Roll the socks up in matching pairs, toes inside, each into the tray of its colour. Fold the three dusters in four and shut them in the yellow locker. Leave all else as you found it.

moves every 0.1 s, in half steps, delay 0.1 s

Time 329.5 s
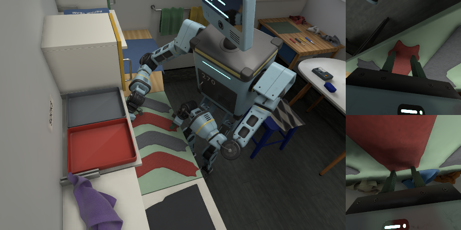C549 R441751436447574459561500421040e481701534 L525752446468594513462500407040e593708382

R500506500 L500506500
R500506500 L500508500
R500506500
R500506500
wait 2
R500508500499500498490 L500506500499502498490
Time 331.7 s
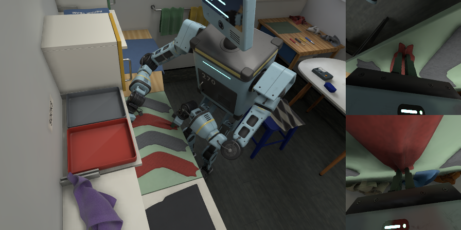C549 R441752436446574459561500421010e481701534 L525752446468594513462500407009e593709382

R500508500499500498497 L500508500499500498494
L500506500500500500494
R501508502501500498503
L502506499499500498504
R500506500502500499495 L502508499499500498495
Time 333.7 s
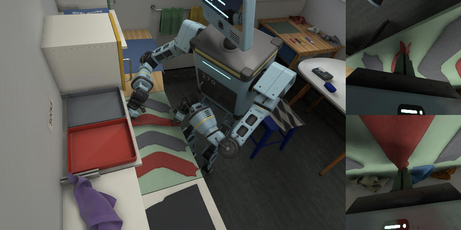C549 R446744437445572458561500421003e481700538 L527742447473596509467500406003e590707383

R518468505497500503500 L511450501498494492500
R516466506497500503500 L513450502498494492500e473480502
R518466505497500505500 L515448502498492494500e466464491
R519464501 L516442499498492494500e459448481
R520462498499500502500 L519440494498492492500e457438475
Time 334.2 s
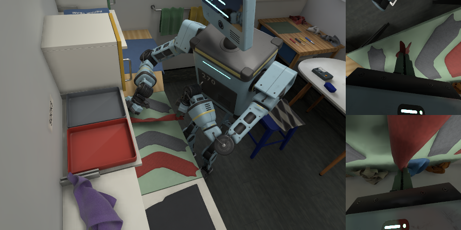C549 R451735439443569456561500421003e481698541 L531727447478597506473500404003e582701384

R521460494497500503500 L521438492498492492500e460432472
R524464489497500505500 L523440487498492492500e468428470
R522468483497500505500 L523448485500492492500e476428468
R519476480497500503500 L520462482500492492500e485436469
R514484477497500503500 L516476476498494492500e495446470
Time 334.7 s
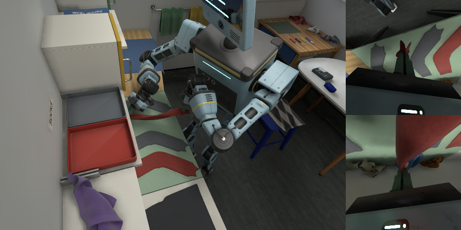C549 R457725436440566454561500421003e480698538 L536711444484599503481500402003e573683376

R513492473 L515488473498496494500e507454467
R513498467 L514496469e516458462
R513500461 L513500459501498496500e525464459
R513502452 L513502452e534474459
R515502444 L515502445499500498500
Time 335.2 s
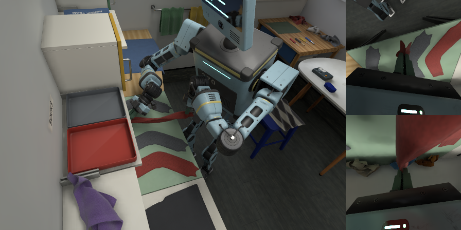C549 R461723427440565454561500421003e481702529 L540709435489599502484500401003e575670366

R515502439e505512434 L515502439499500498500
R517500430e508508427 L516502433499500496500
R515502425e513508423 L516504428
R514504421e516506420 L515506423499500496500
R513504423e515502425 L513506425
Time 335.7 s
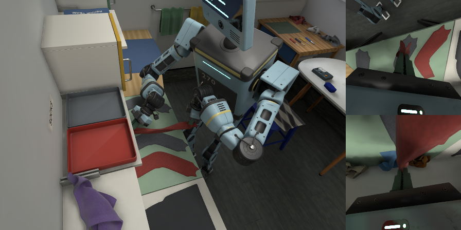C549 R465724408440565454561500421003e484706510 L545709417491600502483500401003e590667354

R509502452 L509502452
hold
R500500500
R499500502
hold
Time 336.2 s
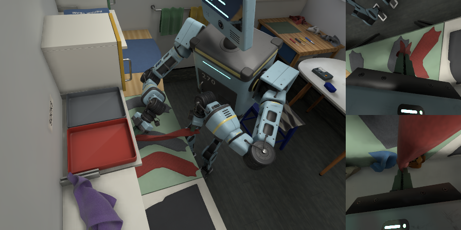C549 R466724399440565454561500421003e486706499 L546710409492600501483500401003e600666350

hold
hold
hold
hold
hold
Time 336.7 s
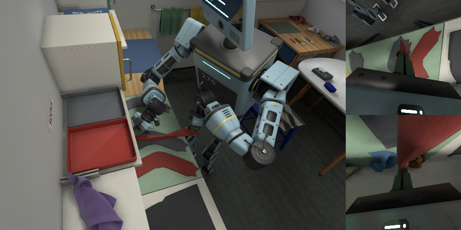C549 R466724399440565454561500421003e486706499 L546710409492600501483500401003e600666350

hold
hold
hold
hold
hold
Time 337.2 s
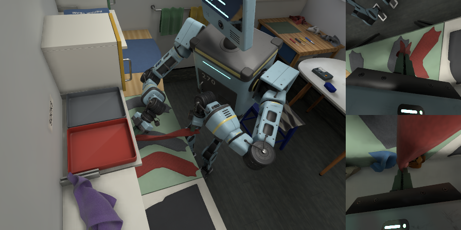C549 R466724399440565454561500421003e486706500 L546710409492600501483500401003e599666350

hold
hold
hold
hold
hold
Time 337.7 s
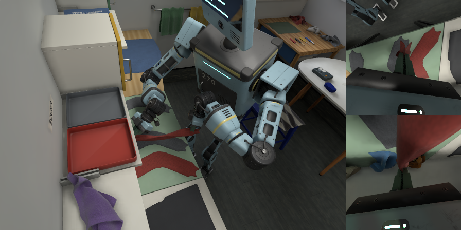C549 R466724399440565454561500421003e486706500 L546710409492600501483500401003e599666350

hold
hold
hold
R501512477 L502522479501502502500
R501522454501500498500 L506542457502506506500
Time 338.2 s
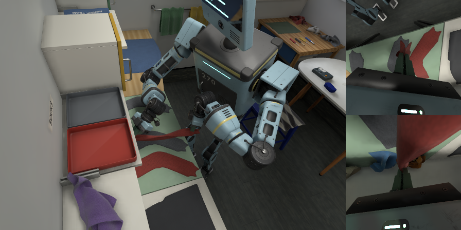C549 R466724399440565454561500421003e486706500 L546710408491600501483500401003e599666350

R502526445 L510550449502506508500
R503524447501500498500 L509548452502506508500
R501526454501502498500 L506544457502506506500
R499524454501500498500 L505542459500506506500
R501524456501500498500 L505542459500508506500
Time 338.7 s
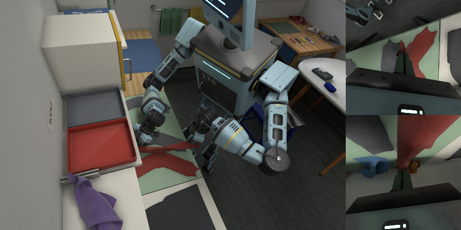C549 R467732385441567455560500420003e491706487 L549723395486599504477500403003e616671346

R501524460501500498500 L506542463502508506500
R500524465501500498500 L504540465502506508500
R500524466501500498500 L504538470502506508500
R501524468503500497500 L502536472502506508500
R500522471503500497500 L500536473502504508500
